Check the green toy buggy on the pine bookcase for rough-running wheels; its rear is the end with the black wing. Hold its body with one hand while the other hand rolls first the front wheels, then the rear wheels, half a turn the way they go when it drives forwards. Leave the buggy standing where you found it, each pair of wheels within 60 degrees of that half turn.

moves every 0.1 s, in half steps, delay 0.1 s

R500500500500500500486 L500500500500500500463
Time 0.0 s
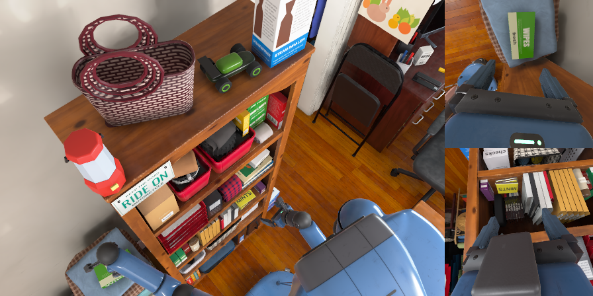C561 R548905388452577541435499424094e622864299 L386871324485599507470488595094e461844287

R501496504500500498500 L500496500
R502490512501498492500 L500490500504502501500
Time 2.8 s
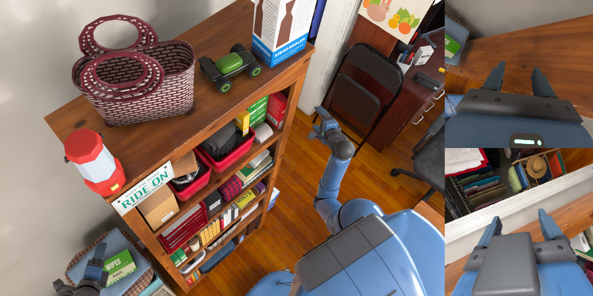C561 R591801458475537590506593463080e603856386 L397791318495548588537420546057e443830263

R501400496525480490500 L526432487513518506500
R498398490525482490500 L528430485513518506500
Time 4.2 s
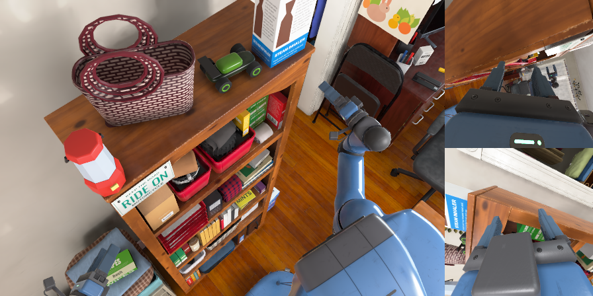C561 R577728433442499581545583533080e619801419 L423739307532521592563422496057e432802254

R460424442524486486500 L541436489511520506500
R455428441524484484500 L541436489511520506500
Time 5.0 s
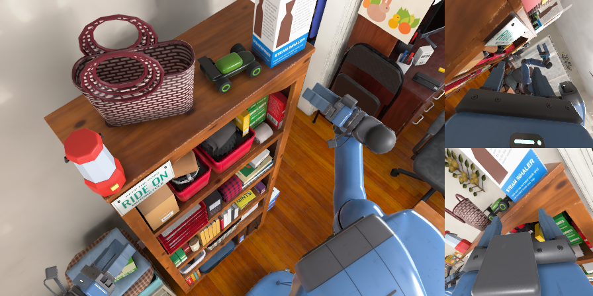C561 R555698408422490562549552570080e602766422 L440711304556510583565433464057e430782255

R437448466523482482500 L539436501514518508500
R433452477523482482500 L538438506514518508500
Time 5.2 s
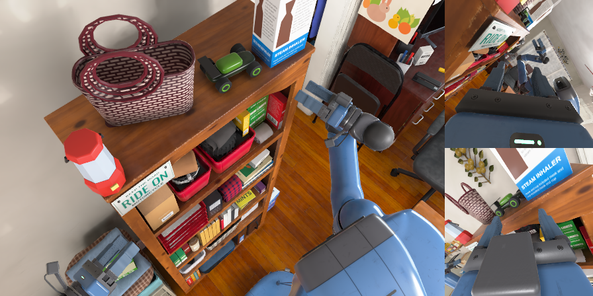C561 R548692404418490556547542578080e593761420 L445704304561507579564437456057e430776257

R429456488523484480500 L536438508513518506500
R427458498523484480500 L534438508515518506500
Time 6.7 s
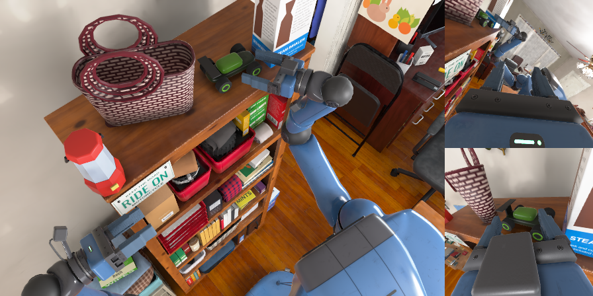C561 R514679413410506543543500590080e556752407 L458680308578500563556453431057e434757268

R485506519500504498500 L500498500500500502500
R474512527499506496500
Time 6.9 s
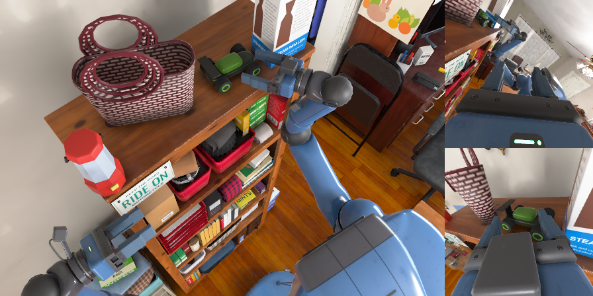C561 R513679414410507543544500590080e555753406 L458680308578500563556453431057e434757268

R463516531499508494500 L500500500
R456518530497508494500
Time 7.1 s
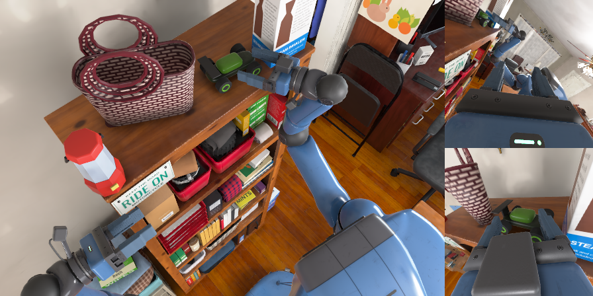C561 R510681418411509546546500589080e551754404 L458680308578500563556454431057e434756268

R458518526497508496500
R467512518500506498500
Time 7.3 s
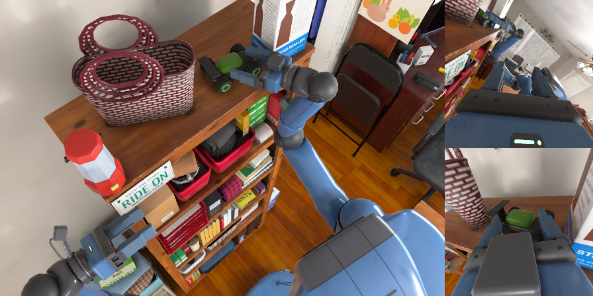C561 R505683421413511548548500588080e547756402 L458680308578500563556454431057e434756268

R478504512500504498500
R486502511
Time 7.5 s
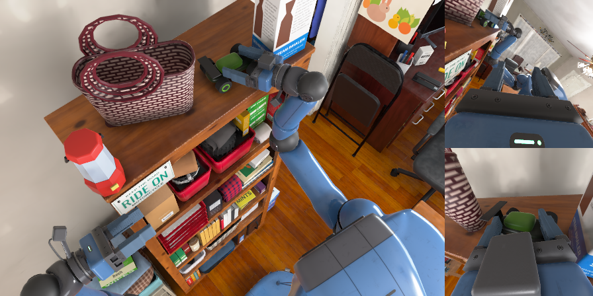C561 R501684423414512550550499587080e545756401 L457680308578500563556454431057e434756268

R489502508
R495502505
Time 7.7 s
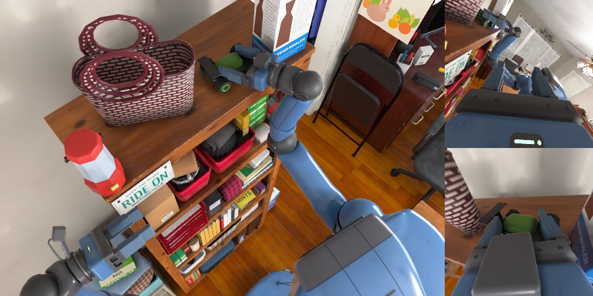C561 R499685424414513550551499586080e544757401 L458680308578500563556454431057e434756268

R498500502
hold
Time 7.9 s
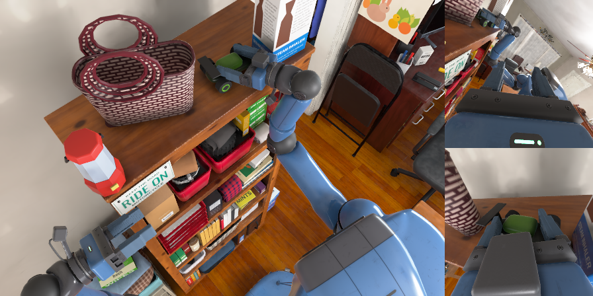C561 R499685424414512550551500586080e544757400 L458680308578500563556454431057e434756268

hold
hold
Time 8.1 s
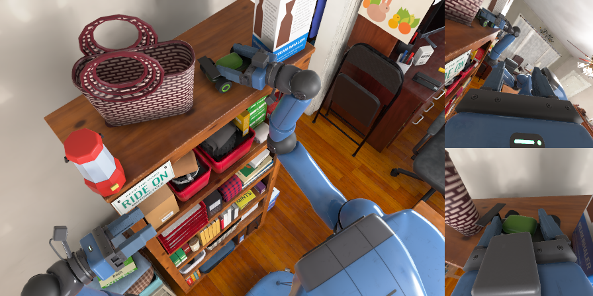C561 R499685424414512550551500586080e544757400 L458680308578500563556454431057e434756268

hold
hold
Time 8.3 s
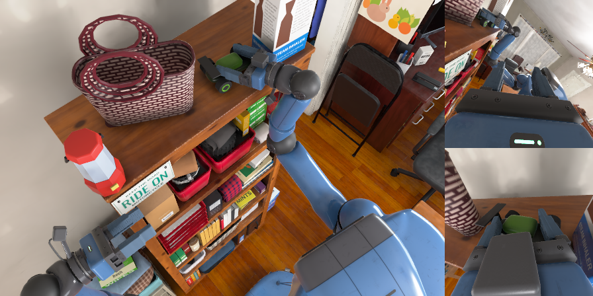C561 R498685424414512550551500586080e544757400 L458680308578500563556454431057e434756268

R502498498
hold
R502498500
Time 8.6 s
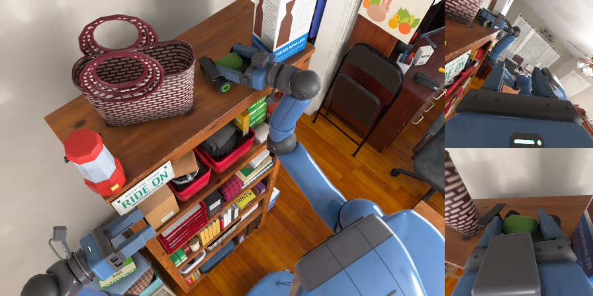C561 R499684424414512550551500586080e544757400 L458680308578500563556454431057e434756268

hold
hold
R500500500500500500460
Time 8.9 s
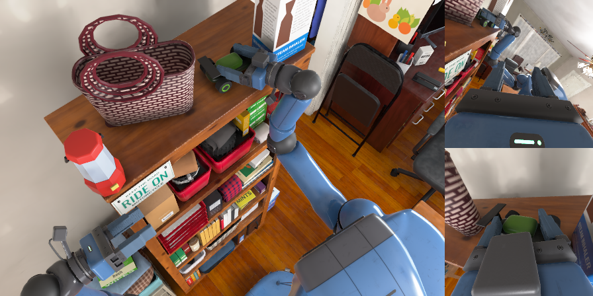C561 R499684424414512550551500586080e544756400 L458680308578500563556454431057e434756268

R500500500500500500460
R502500500500500500460
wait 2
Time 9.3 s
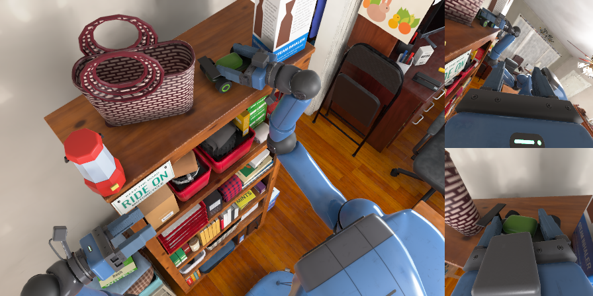C561 R499684424414512550551499586076e545757401 L458680308578500563556454431057e434756268

R500500498500500500490
R500500498500500500490
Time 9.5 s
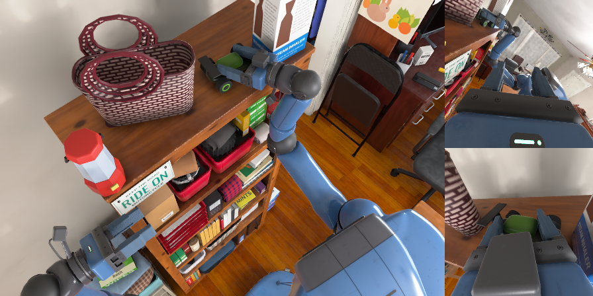C561 R499684424414512550551500586073e544757400 L458680308578500563556454431057e434756268

R500500500500500500490
hold
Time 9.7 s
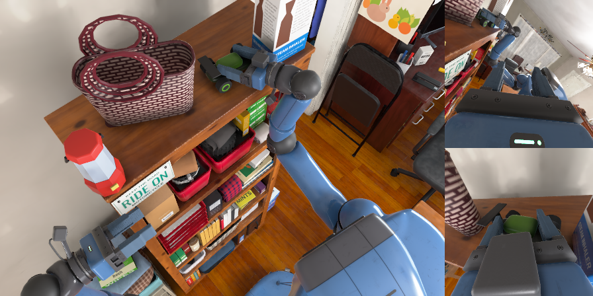C561 R499684424414512550551500586073e544757400 L458680308578500563556454431057e434756268

hold
R504492497
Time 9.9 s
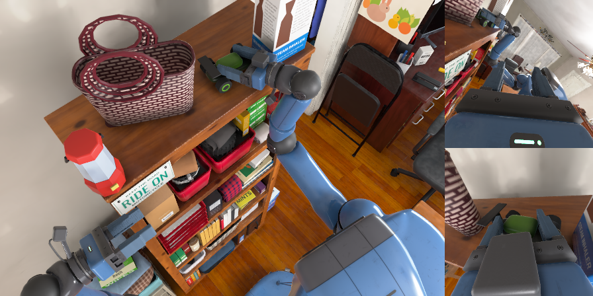C561 R499684424414512550551500586073e544757400 L458680308578500563556454431057e434756268

R507480493500500502500
R515466479503500506500
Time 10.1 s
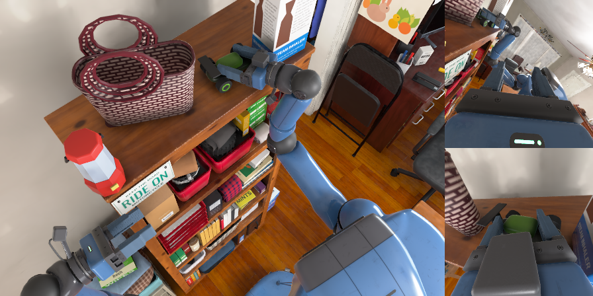C561 R499683424414512550551500586073e545755400 L458680308578500563556454431057e434756268

R525454459507498507500
R536446439510496510500
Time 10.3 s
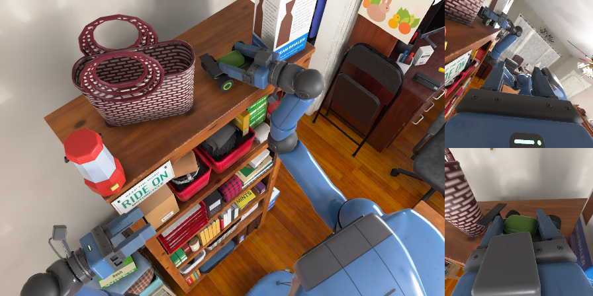C561 R501678420414509550550499587073e545752399 L458680309578500563556454431057e434756268

R545444421513494516500
R550450412513490516500
